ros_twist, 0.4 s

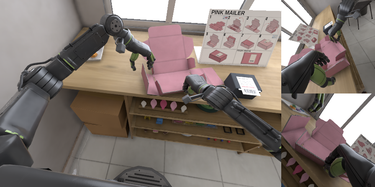R 545 -152 852, 34 11 -93, 89 29 36, 0, tips 16 32 123, 20 45 124, 4 46 124, -12 47 122, -28 48 110. L 558 70 953, 0 0 -100, -31 95 0, 54, tips 15 -12 124, 21 -81 125, 4 -82 126, -13 -82 122, -27 -84 110. Base. Head 8 53. Camera 97 10 1369, 59 8 -80, 14 -99 0

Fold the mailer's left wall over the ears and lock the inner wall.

right_twist: {linear: {x: -0.045, y: 0.066, z: -0.002}, angular: {x: 0.00, y: -0.01, z: -0.17}}
right_gripper: {position: 0.000}
right_thumb: {thumb_x: 0.000, thumb_y: 0.000, thumb_z: 0.000}
right_index: {index_x: 0.000, index_y: 0.000, index_z: 0.000}
right_middle: {middle_x: 0.000, middle_y: 0.000, middle_z: 0.000}
right_ring: {ring_x: 0.000, ring_y: 0.000, ring_z: 0.000}
right_little: {little_x: 0.000, little_y: 0.000, little_z: 0.000}
left_twist: {linear: {x: 0.000, y: -0.001, z: 0.000}, angular: {x: 0.00, y: 0.00, z: 0.00}}
left_gripper: {position: 0.054}
left_thumb: {thumb_x: 0.000, thumb_y: 0.000, thumb_z: 0.000}
left_index: {index_x: 0.000, index_y: 0.000, index_z: 0.000}
left_middle: {middle_x: 0.000, middle_y: 0.000, middle_z: 0.000}
left_ring: {ring_x: 0.000, ring_y: 0.000, ring_z: 0.000}
left_little: {little_x: 0.000, little_y: 0.000, little_z: 0.000}
cmd_vel: {linear: {x: 0.000, y: 0.000}, angular: {z: 0.000}}
head: {pan: 0.00, tilt: 0.00}
